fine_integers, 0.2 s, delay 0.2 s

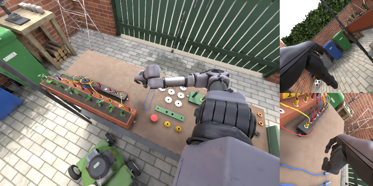R 387 -480 110, -14 -17 -98, 99 -10 -12, 5, tips 15 32 108, 22 61 110, 5 44 74, -11 40 66, -27 38 60. L 416 322 138, 55 1 -83, -82 16 -54, 96, tips 15 12 123, 26 -105 124, 5 -106 125, -16 -106 122, -40 -102 103. Base. Head -63 60. Camera 190 -59 782, 23 -44 -87, -89 -45 0
38726,-48000,11012,22783,20921,-3322,531,1539,3206,10823,2215,6108,10968,500,4366,7404,-1127,3977,6620,-2708,3779,5967,41634,32204,13844,-17132,20146,-5043,9600,1501,1198,12309,2592,-10542,12444,500,-10619,12530,-1612,-10633,12168,-3972,-10202,10319,0,0,0,-10988,10507

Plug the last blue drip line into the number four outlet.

36786,-55081,7836,18566,18897,-5134,532,1535,3215,10821,2244,6047,10940,500,4286,7409,-1129,3976,6630,-2716,3784,5968,41611,32197,13829,-17132,20147,-5039,9600,1500,1194,12310,2592,-10540,12445,500,-10616,12531,-1611,-10632,12168,-3972,-10201,10319,21,4,0,-10976,10506
